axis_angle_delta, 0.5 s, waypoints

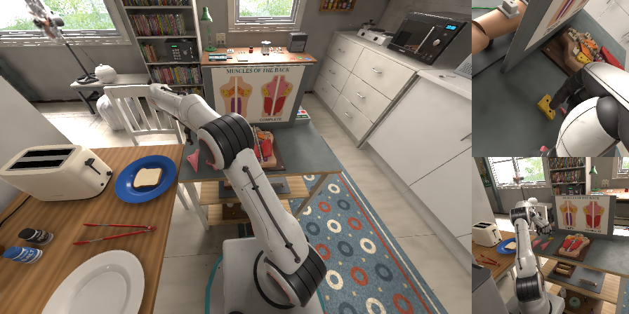R 644 277 827, -1 9 -100, 14 -99 -9, 51, tips 21 17 176, 22 117 177, 9 62 105, -14 57 94, -31 56 85. Base. Camera 20 151 1392, 66 -6 -75, -9 -100 0

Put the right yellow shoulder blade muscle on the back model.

position: 1.0 -3.7 -0.7; rotation: 0.11 0.03 -0.99 6.6; gripper: 3.0; thumb: 0.2 1.4 -2.0; index: 0.2 -1.6 -2.1; middle: 0.0 0.0 0.0; little: 0.0 0.0 0.0
